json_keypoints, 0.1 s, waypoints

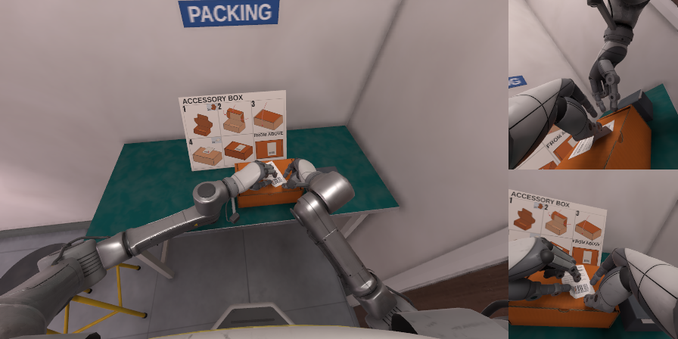R 537 -132 126, 25 38 -89, 96 -24 16, 11, tips 15 31 134, 17 70 135, 7 47 80, -11 44 71. L 546 -84 124, 40 -61 -68, -36 58 -73, 3, tips 16 -36 134, 17 -65 135, 7 -47 81, -11 -44 71. Base. Head -3 50. Camera 131 -4 674, 64 -3 -77, -5 -100 0
{"right": {"points": [507.6, -177.5, 233.2, 522.4, -128.1, 123.8, 551.7, -135.4, 128.7], "thumb": [15.4, 31.5, 134.3], "index": [16.5, 69.5, 135.3], "middle": [7.0, 47.1, 80.0], "ring": [-10.9, 43.7, 71.3]}, "left": {"points": [498.5, -10.8, 205.9, 541.9, -77.6, 115.4, 550.3, -91.2, 132.5], "thumb": [16.2, -36.4, 134.1], "index": [16.8, -64.8, 135.3], "middle": [6.9, -47.2, 80.5], "ring": [-10.7, -43.6, 71.4]}, "base": [0.0, 0.0, 0.000], "head": [-0.051, 0.872]}

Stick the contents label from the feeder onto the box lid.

{"right": {"points": [473.8, -179.9, 221.1, 514.1, -127.2, 119.9, 541.2, -139.2, 129.2], "thumb": [15.1, 30.9, 134.7], "index": [16.2, 69.4, 135.7], "middle": [7.1, 46.9, 79.6], "ring": [-10.9, 43.7, 70.5]}, "left": {"points": [498.8, -11.2, 205.2, 541.6, -77.2, 113.5, 551.1, -92.6, 133.0], "thumb": [15.2, -33.2, 134.9], "index": [17.2, -64.9, 135.9], "middle": [6.8, -47.8, 80.5], "ring": [-10.7, -43.6, 72.0]}, "base": [-0.1, 0.1, -0.001], "head": [-0.054, 0.873]}
